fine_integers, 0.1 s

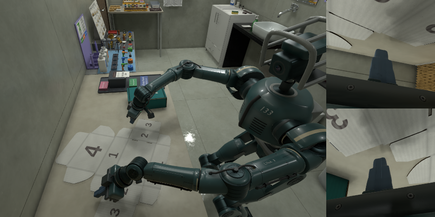R 652 -190 842, 30 -16 -94, 51 86 1, 0. L 789 183 843, 74 -1 -67, 1 100 0, 0. Base. Camera 614 524 1525, -13 -75 -65, -99 16 2
65237,-18979,84232,7448,27028,-1156,0,78890,18274,84252,142,23039,-77,0,0,0,0

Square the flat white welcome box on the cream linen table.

65140,-19005,82132,7450,27021,-1149,0,78962,18397,82252,125,23042,-98,0,2,15,-2
